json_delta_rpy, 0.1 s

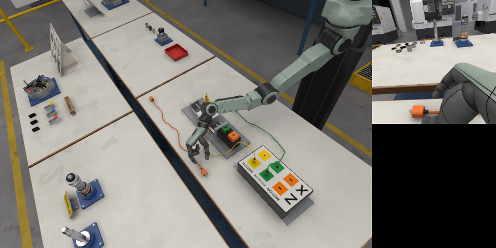R 868 -274 924, 35 56 -75, 85 -53 0, 27, tips 19 24 149, 19 88 150, 8 53 89, -13 48 79. Base. Camera 1284 156 1955, -41 -48 -77, -63 76 -14

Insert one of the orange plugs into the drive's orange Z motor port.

{"arm": {"position": {"x": 7.1, "y": 8.0, "z": -8.4}, "rotation": {"roll": 0.0, "pitch": 0.0, "yaw": 0.5}}}
